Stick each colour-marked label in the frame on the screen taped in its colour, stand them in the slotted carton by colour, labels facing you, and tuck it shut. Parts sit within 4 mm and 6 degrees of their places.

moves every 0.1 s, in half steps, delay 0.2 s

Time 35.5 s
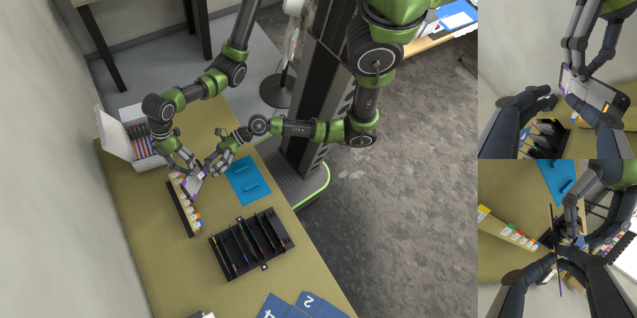C563 R460735360557568453580441512000t500492644i512505646m488506646e493717453 L476738361447494415432563538022t500521646i512482647m488481647e604725395

R521484499476464518500 L500498500506510496500t500499500
R516486499474464519500 L501498498507510494500t500499500
R513488500474464519500 L503496499507510494500t500499500
R511492501476464518500 L503496499506510496500
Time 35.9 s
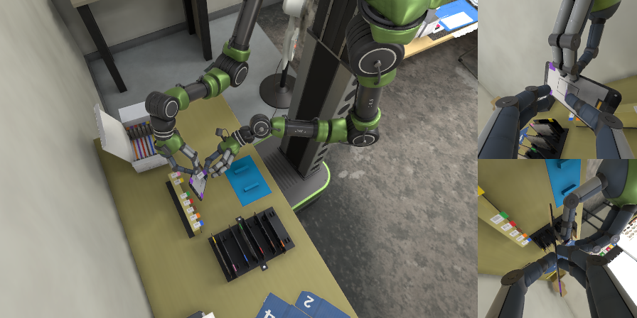C563 R464733359559568456581451534000t500492644i512506646m488506646e494718454 L476738361443498418436563543021t500520646i512482647m488481647e606725396

R509494500480468515500 L502498501504508495500
R506494501486478511500 L500498500503506497500
hold
hold
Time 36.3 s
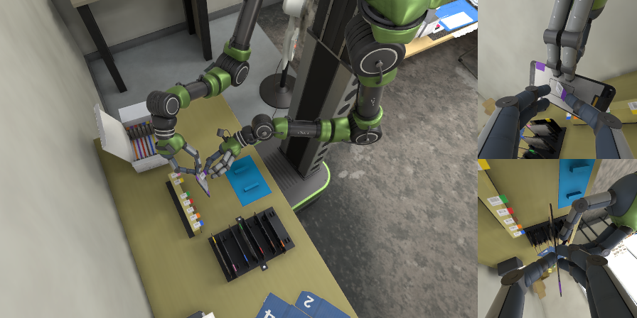C563 R465732359561568459576465554000t500492644i512505646m488506646e495718455 L476737360438502421440563549021t500519646i512482647m488481647e608724397

L501498503
hold
hold
hold
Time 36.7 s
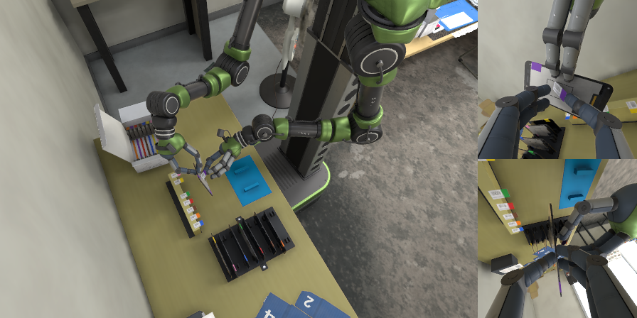C563 R466731359561568459575467557000t500492644i512506646m488506646e495718456 L476737360438503422441563550021t500519646i512482647m488481647e608724397

hold
R501498503 L500498504t500500499
hold
hold
